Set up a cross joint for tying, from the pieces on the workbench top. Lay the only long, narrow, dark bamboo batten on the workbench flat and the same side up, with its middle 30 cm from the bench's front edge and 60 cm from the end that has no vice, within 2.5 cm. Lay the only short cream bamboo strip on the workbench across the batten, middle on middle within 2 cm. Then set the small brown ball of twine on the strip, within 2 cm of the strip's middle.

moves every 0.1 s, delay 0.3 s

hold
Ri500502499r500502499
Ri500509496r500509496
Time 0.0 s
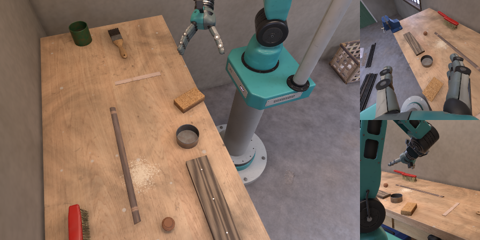C556 R518637410492553415402510515106t500436622i519562623m500562623r481562623

Ri500512494r500512494
Ri500520488r500520488
hold
Ri500512491r500512491
hold
Ri500503497r500503497
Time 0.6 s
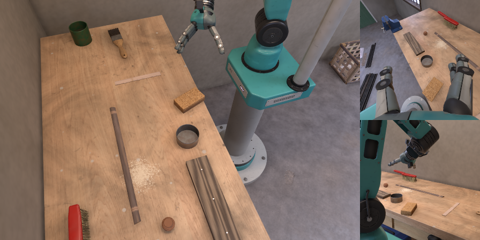C556 R518637410492553415402510515106t500436622i519574618m500562623r481574618

hold
R495503496501499501500t500504500m500496500
R487508490503498502500t500507500m500493500
R478513483505497504500t500510500m500490500
R471518478507495505500t500511500m500490500
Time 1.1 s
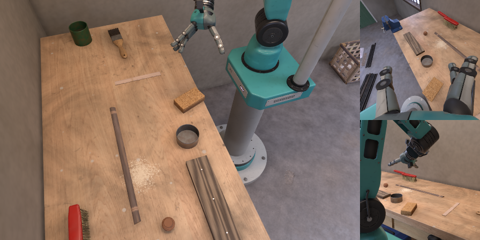C556 R518637410492553415402510515106t500436622i519584611m500562623r481584611

R467521474509494506500t500510499m500489499
R465522472509495507500t500508499m500489498
R464522472509495507500t500506500m500489495
R464522472509494507500t500506499m500490491
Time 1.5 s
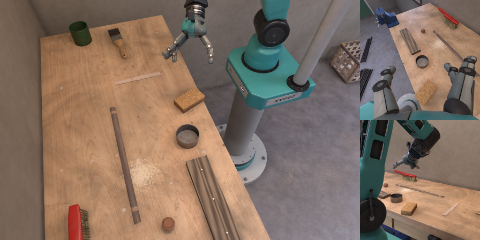C556 R510643403494558419401504510092t500445622i519583611m500552624r481583611

R465522473509494507500t500506497m500490488
R465522472509495507500t500508494m500490490
R464522472509495507500t500509492m500490494
R464522472509494507500t500509489m500496497
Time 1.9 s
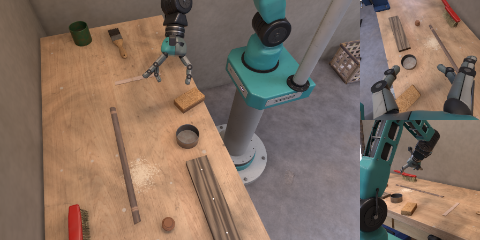C556 R494653391495568427400493501070t500453622i519583611m500538619r481583611

R465522473508494507500t500510490m500497499
R466522473508495507500t500509493m500497500
R468521475508495506500t500507496m500497500
R471518477507495505500t500505500m500499500
